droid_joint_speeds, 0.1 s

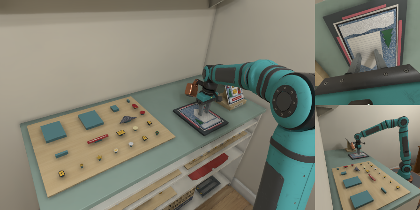R joints 54 9 105 0 66 -31, 451 -533 817, 0 0 -100, 39 92 0, 38. Camera 247 365 1417, 40 -73 -55, -85 -52 8

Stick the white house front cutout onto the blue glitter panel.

[0.00, 0.00, 0.00, 0.00, 0.00, 0.00, 0.93]
